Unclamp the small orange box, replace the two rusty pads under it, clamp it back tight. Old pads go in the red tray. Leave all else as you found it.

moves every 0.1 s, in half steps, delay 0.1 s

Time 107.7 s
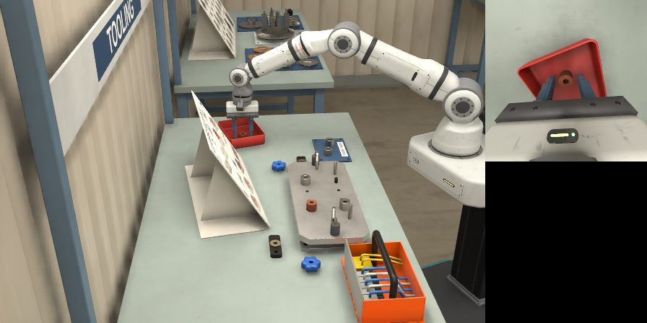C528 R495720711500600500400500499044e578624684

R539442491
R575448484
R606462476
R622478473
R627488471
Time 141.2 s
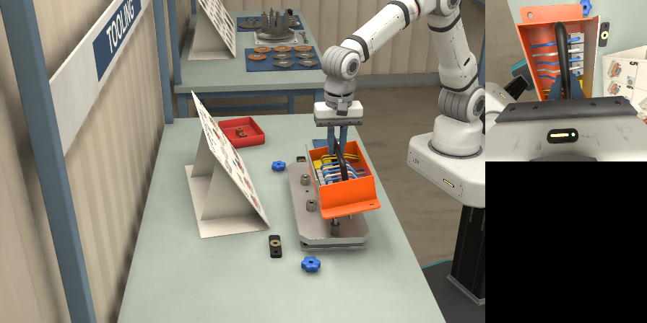C528 R553665572500600499400500497016e625579626

R478498605
R481502591
R487508567
R491516541
R497518520
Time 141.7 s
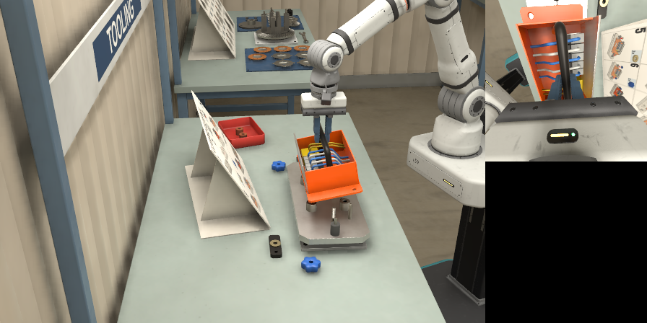C528 R548670592500600500400500498016e625577634

R500512506
R502502502
hold
hold
hold
hold
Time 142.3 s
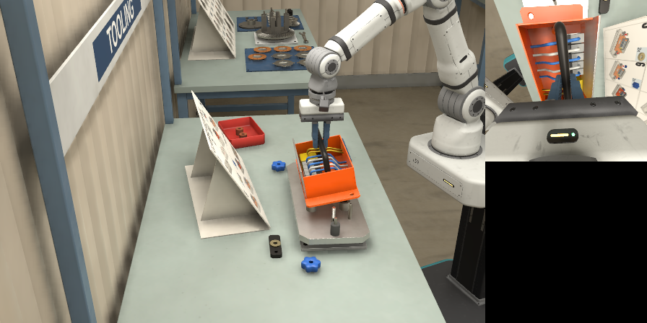C528 R548673593500600500400500498016e624578634

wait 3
R506486502
hold
hold
R502486500
hold
hold
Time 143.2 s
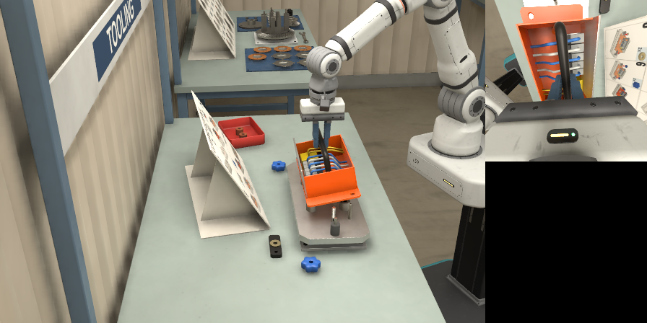C528 R548673593500600500400500498016e624577634

R500492500
R496498500
R496504500
R500506502
R504508502
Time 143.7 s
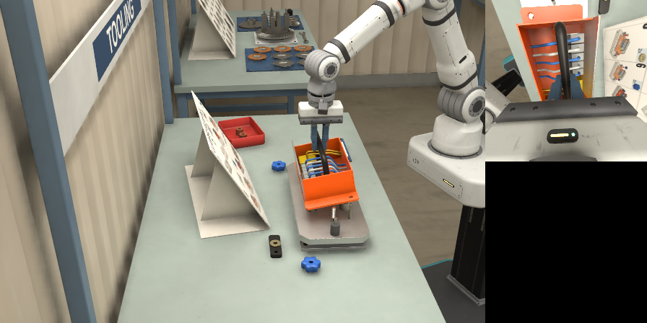C528 R547676593500600499400500498016e623578634

R504508502
R506506500
R510502501
R514500501
R518502501500500500500
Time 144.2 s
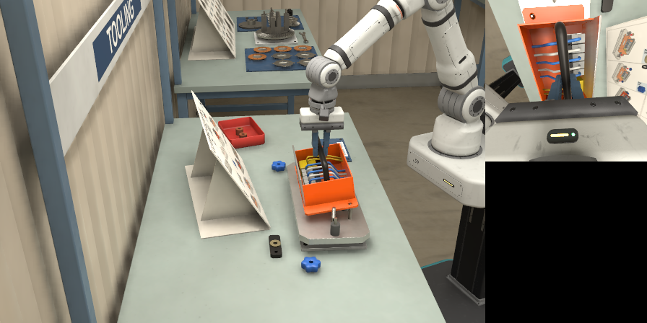C528 R548679593500600499400500498016e622579633

R520504503
R518506503
R514512503
R512512503
hold
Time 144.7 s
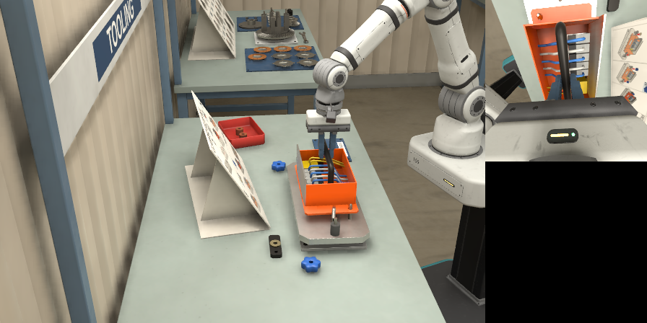C528 R552681593499600499400499498015e624578633

R504508502
hold
hold
hold
R500496500500500500500
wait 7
R500500500500500500530
hold
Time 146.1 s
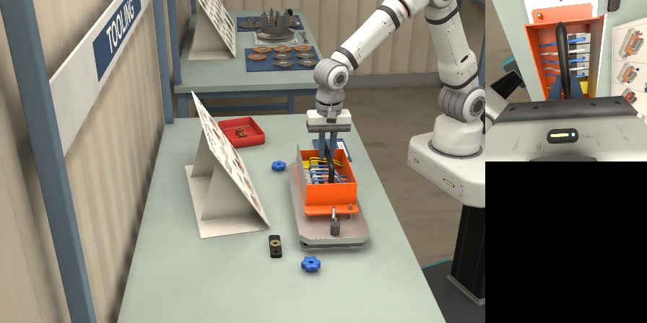C528 R552681593499600499400499498016e625577634

hold
hold
hold
hold
R502496500
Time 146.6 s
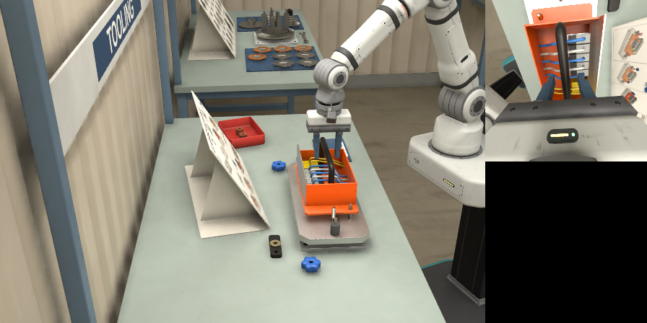C528 R552681593499600499400499498046e624578634

R504488502502500498500
R502474502
R498454498
R489442485
R465454459
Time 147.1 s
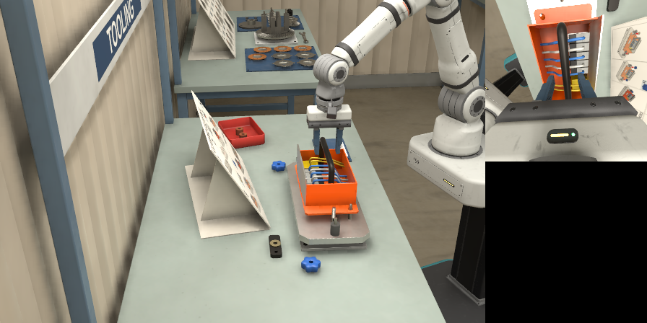C528 R552675593500600500400500498046e626577634

R439478431
R419510410
R413528401
R413542399
R415554403
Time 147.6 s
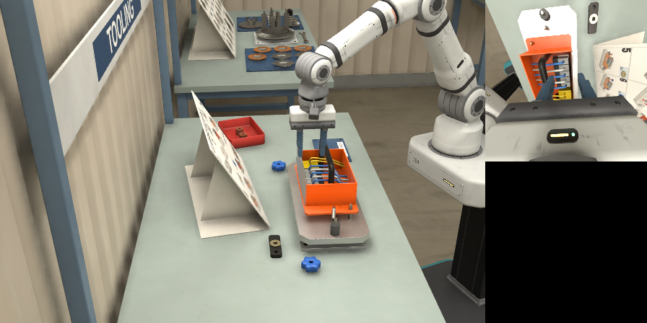C528 R536673574500600500400501498046e609591620

R421574410
R430590419
R443608434
R456618451
R472612470
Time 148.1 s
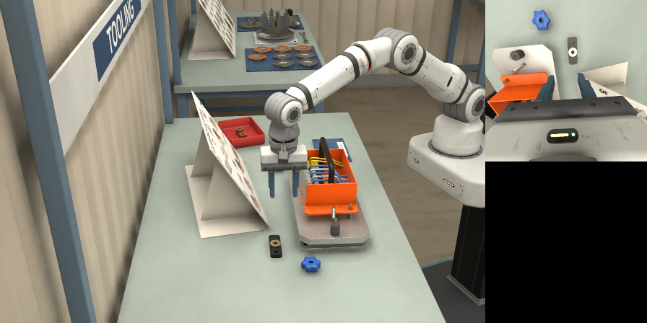C528 R519695554501600501400501498046e592619605

R485594485
R494562494
R498536498
R500514500
hold
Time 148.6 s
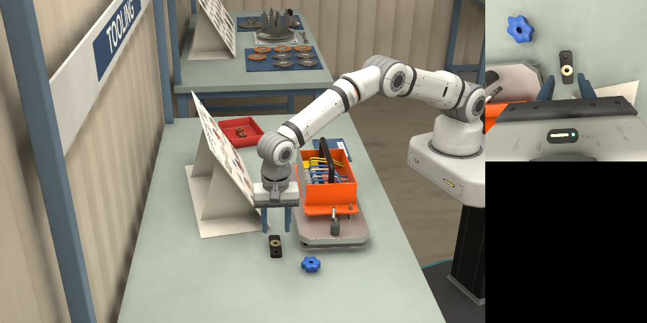C528 R516712550500600500400500498046e589627602

hold
hold
R500500500
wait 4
R498500500
hold
hold
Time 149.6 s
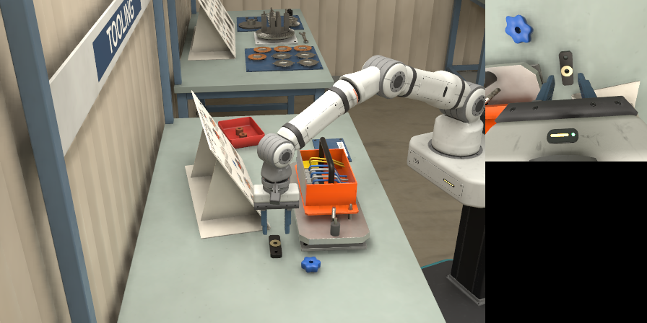C528 R516713550500600500400500498046e588628602

hold
R500514500
R498530500
R498548500
R498552500
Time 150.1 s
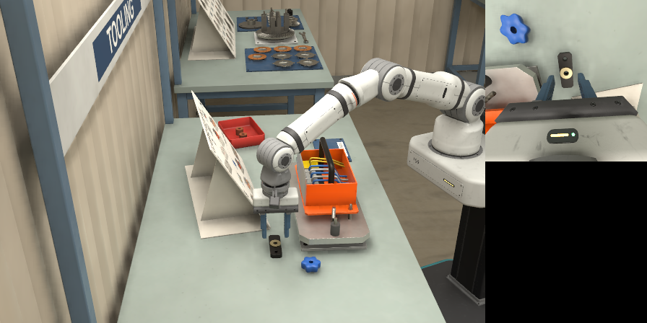C528 R515718550500600500400500498046e588630602

R500542500
R500524500
R500508500
R500502500
hold
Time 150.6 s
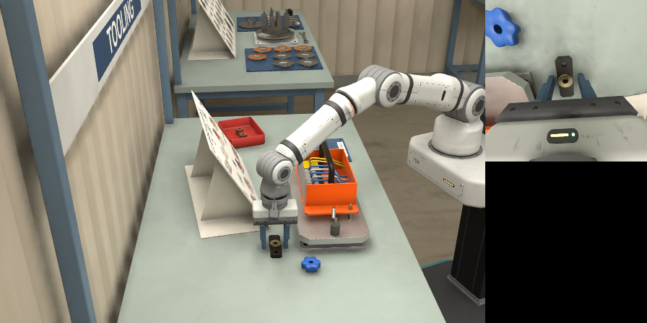C528 R515724550500600500400500498046e587633601

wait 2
R500498500500500500460
R500498500500500500460
R500500500500500500460
R502500500500500500460
R502500500500500500467
hold
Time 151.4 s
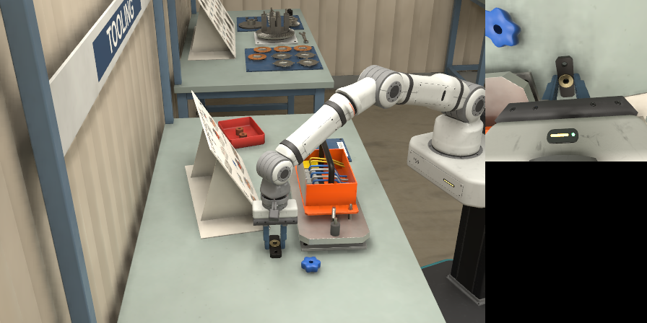C528 R515724550500600500400500498030e587633601

R500496500
R500490500
R500476500
R502458500
R502440500
R506428500
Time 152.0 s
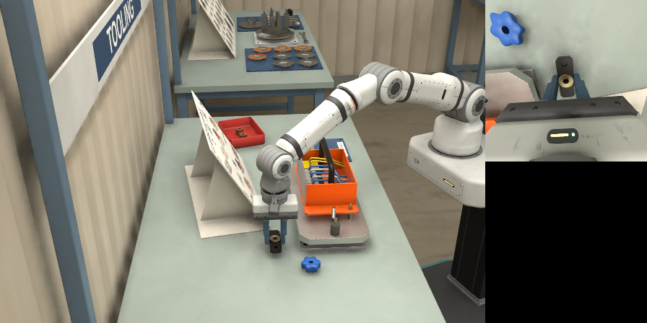C528 R515717550500600500400500498030e588630602

R510418501
R518414503
R526414504
R536420505
R550434506
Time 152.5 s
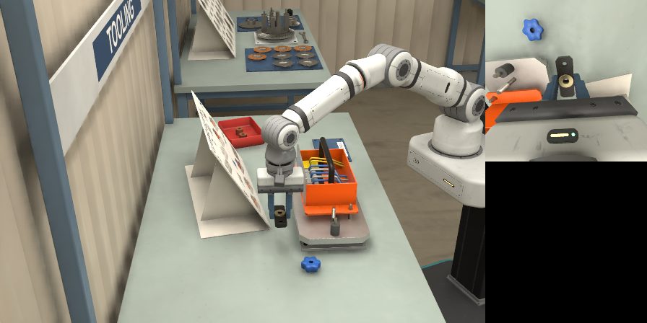C528 R520697551500600500400500498030e594617604

R564452507
R575474510500500500500
R581494510
R583508510
R582512508
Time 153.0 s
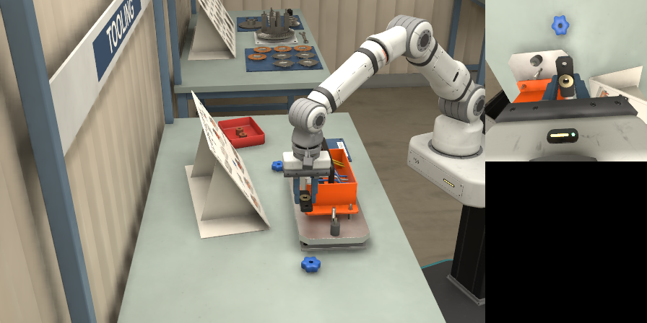C528 R538692553500600500400500498030e606600608

R573512510
R562510509
R546508505
R530504502
R516500501
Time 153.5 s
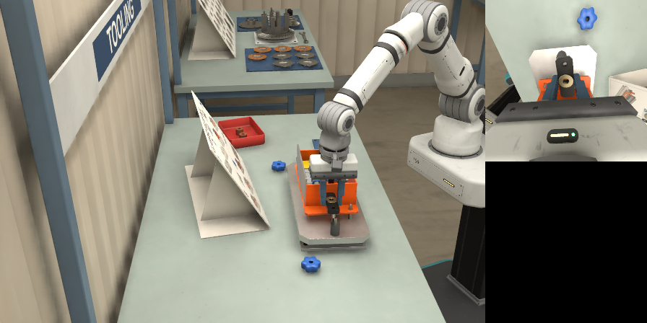C528 R552695554500600500400500498030e614593610

hold
hold
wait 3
R500500500
R500504502
R500508502
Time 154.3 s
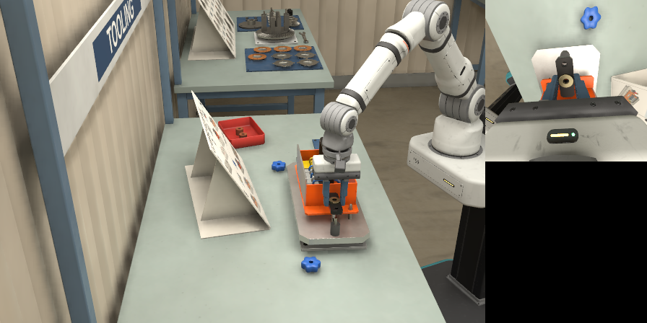C528 R553695555500600500400500498030e614593610

R500510500
R502510500
R502510500
R502510500
R500508500
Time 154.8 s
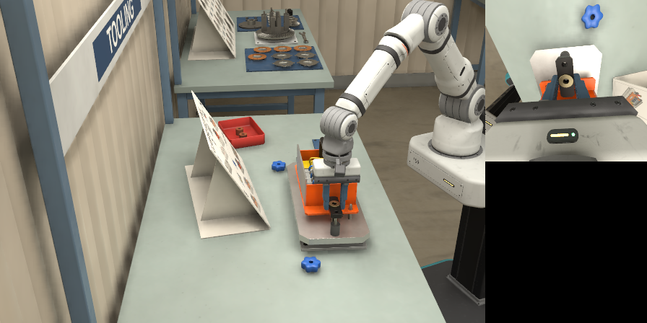C528 R553698555500600500400500498030e613594610

R500508500
R500508500
R500510500
R500510500
R500510500
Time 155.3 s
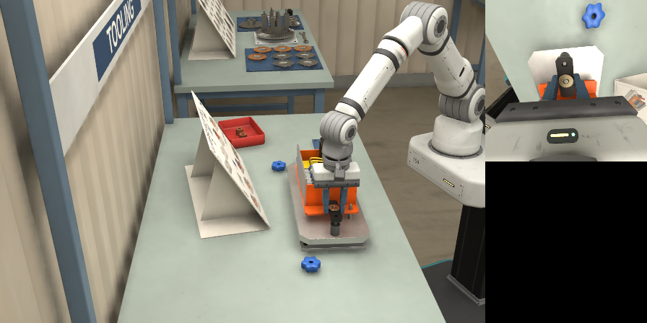C528 R553701555500600500400500498030e612595609

R500510500
R500510500
R500508500
R500504500
hold
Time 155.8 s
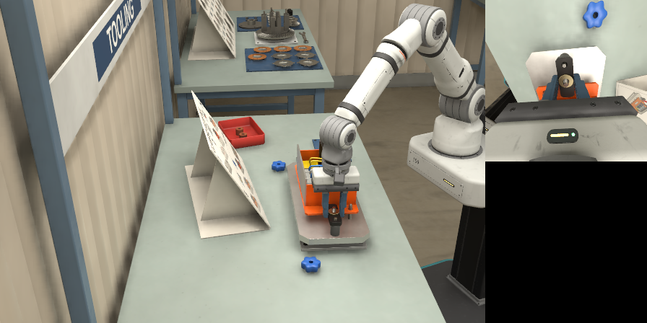C528 R553704555500600500400500498030e612596608

hold
hold
hold
hold
R502500500500500500526
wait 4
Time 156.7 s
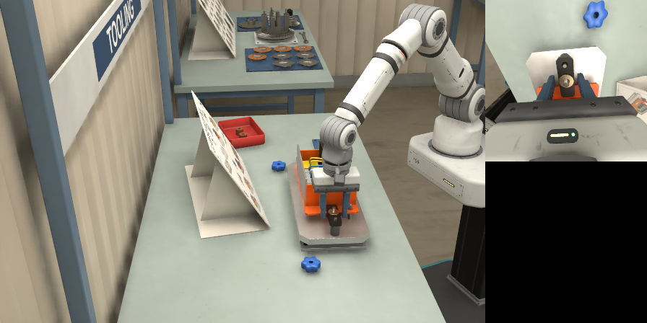C528 R553704555500600500400500498053e612596608

hold
R500492502
R500478502
R496456496500494500500
R491438485500482500500
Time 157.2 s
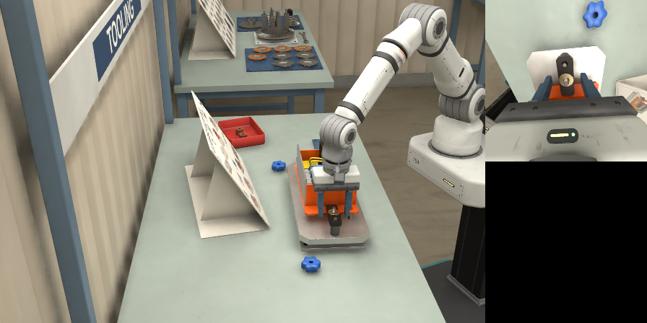C528 R553701555500600500400500498056e613594609

R479440464500460500500
R461458437500434500500
R448488418500412500500
R444512414500402500500
R450536422500398500500
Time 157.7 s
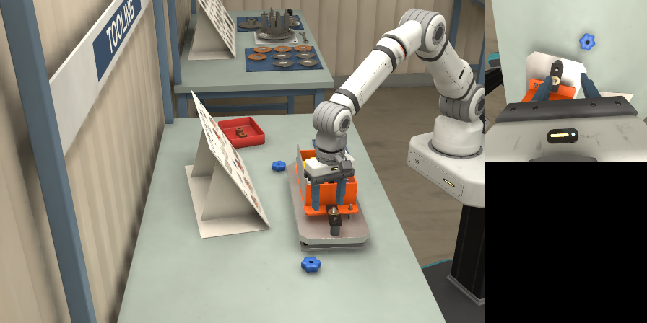C528 R544691541500600500414500450056e607605601

R459560433500398500500
R470578450500410500500
R480578470498434500500
R491560487498460502500
R496538498498480502500
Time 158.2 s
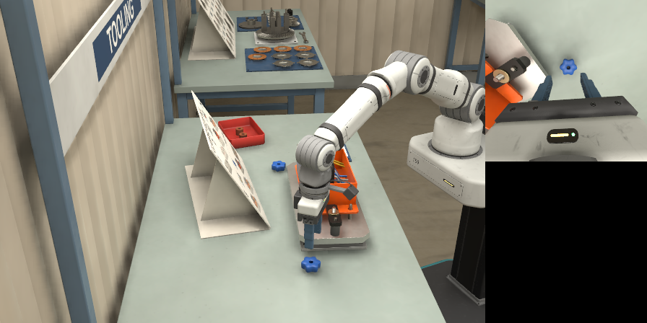C528 R536707528501600500469500405056e600624592

R500520498
R500508500500498500500
hold
hold
hold
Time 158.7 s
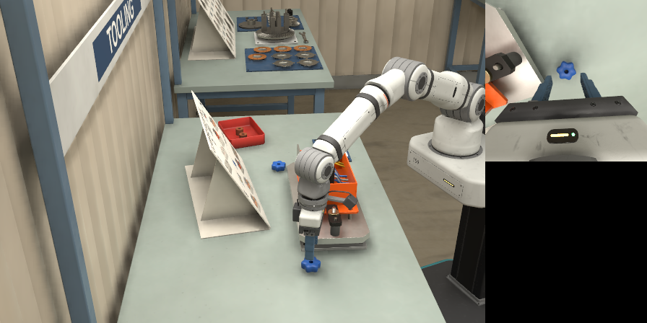C528 R536711528500600500475500403056e599625591

hold
R500512500
R500528500
R500546500500498500500
R500552500
R500540500500498500500
R500524500
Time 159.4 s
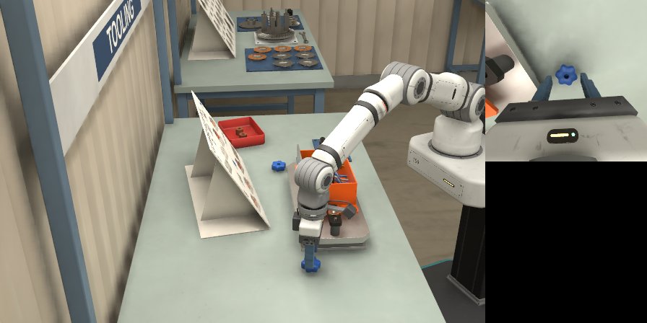C528 R536720528500600500476500403056e598629590

hold
hold
hold
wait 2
R500500500500500500460
R500500500500500500460
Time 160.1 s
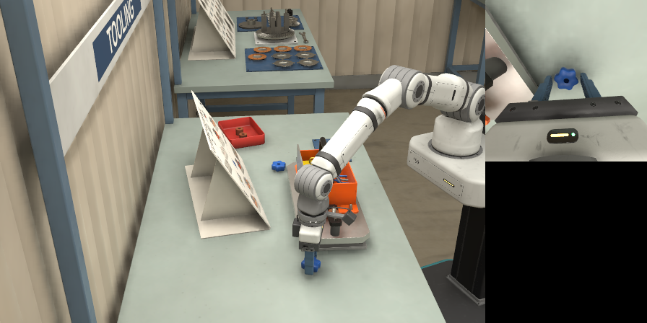C528 R536722528500600500476500403056e598630590

R500500500500500500460
R500498500500500500460
R500498502500500500490
R500500502500500500490
R500492500500500500490
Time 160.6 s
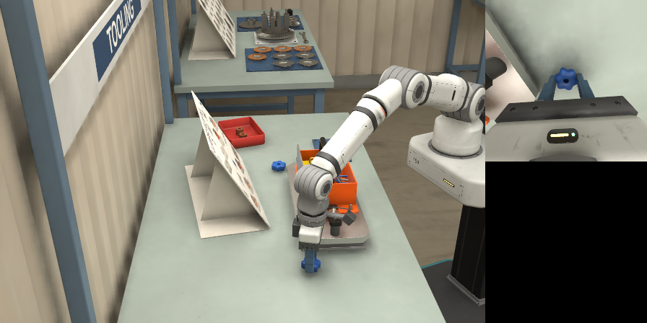C528 R536722528500600500476500403040e598630590

R502480500500498500500
R504452504500486500500
R507424513500466500500
R518404527500442500500
R532400549500416500500
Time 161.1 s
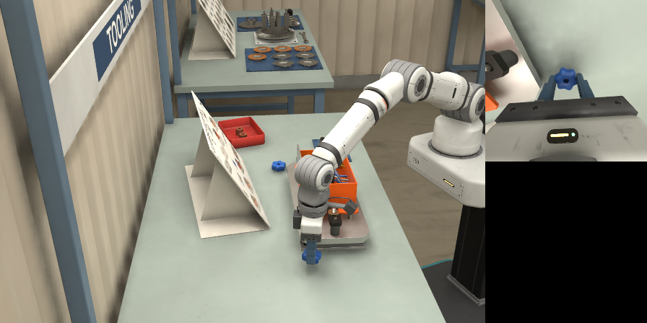C528 R537711530500600500491500400040e600621593

R547412570500400500500
R556430588500396500500
R557452591502410500500
R552468580502434500500
R540484559502460498500
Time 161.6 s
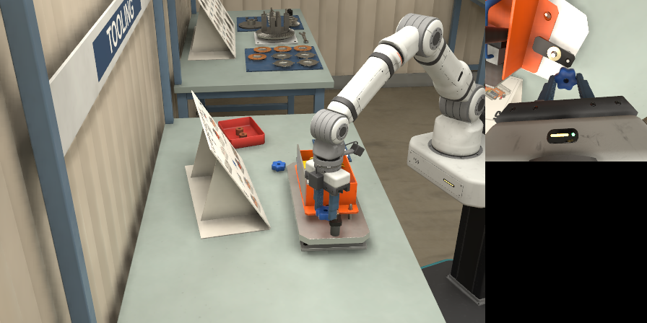C528 R549693548500600499565500424040e612595608

R523500536502480498500
R509506517502492500500
hold
hold
hold
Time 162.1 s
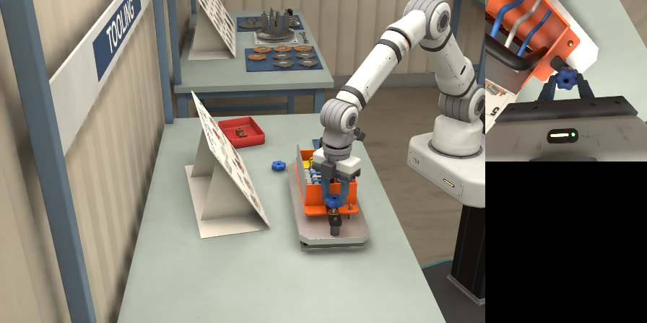C528 R553693555500600500575500434040e615592611

hold
hold
R502502500
R502504498
R502508498
R500510500
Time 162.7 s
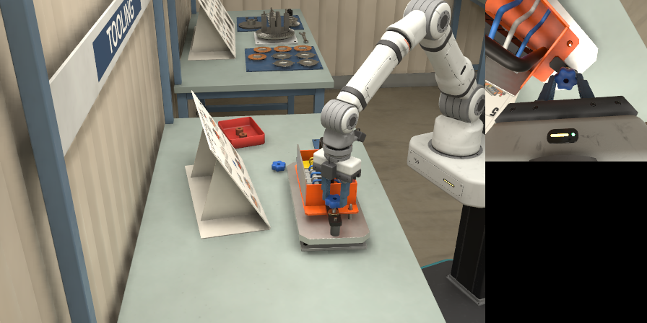C528 R553694554500600500575500434040e615592611

R500510502
R500510500
hold
R502504500
hold
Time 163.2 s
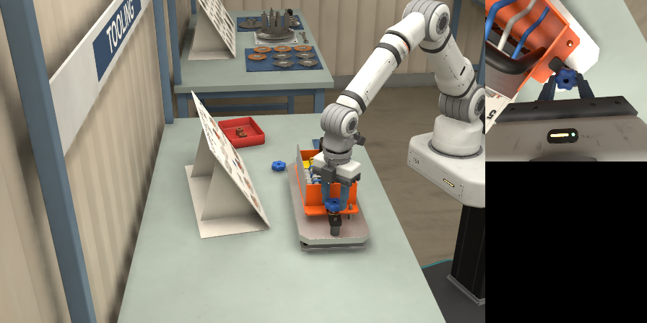C528 R553696554500600500575500434040e614593610

hold
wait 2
R502500500500546498500
R502500500498594498500
R502500500498622500500
R502500500500624500500
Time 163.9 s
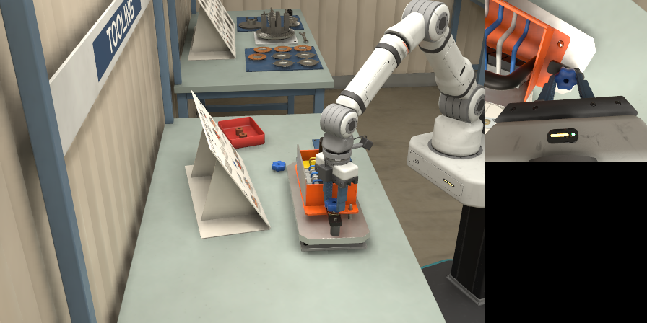C528 R553696554500600500533500405040e614593610

R502498500500622500500
R504498500500622500500
R502498500498624500500
R502500500498624500500
R502500500498624500500
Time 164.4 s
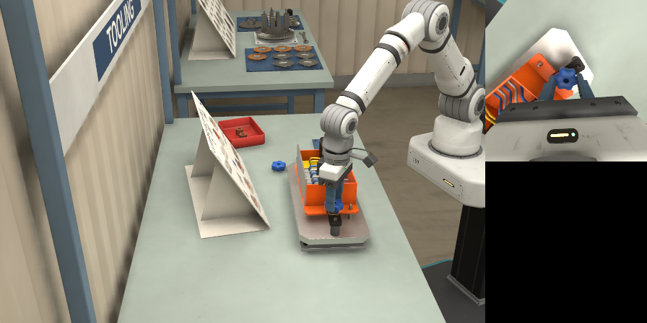C528 R553696554500600500433500426040e614593610

R502500500498624500500
R502500500498624500500
R502500500498624500500
R502500500500624500500
R502500500500616500500
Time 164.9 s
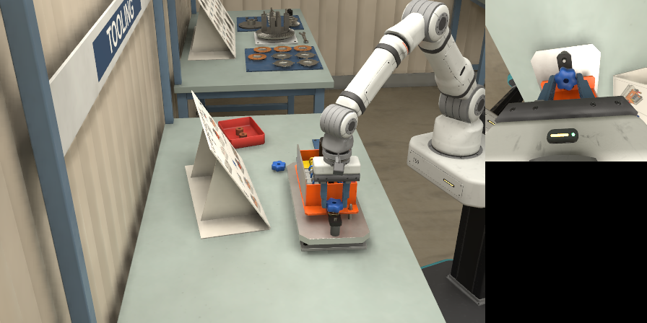C528 R553696554500600500403500523040e614593610

R502500500500576500500
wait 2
R502500500500500500500
hold
R502500500500500500514
R502500500500500500509
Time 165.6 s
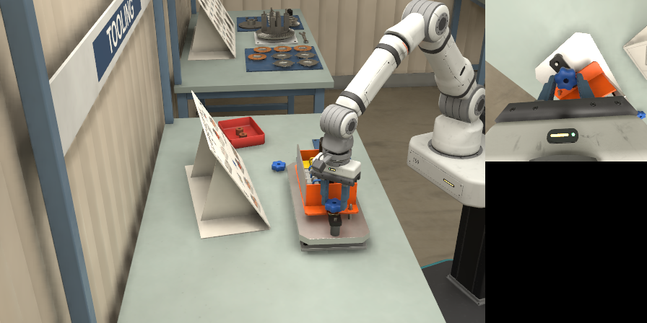C528 R553696554500600500416500554040e614593610

hold
hold
R500500500500472500500
R500500500500426500500
R500500500500388500500
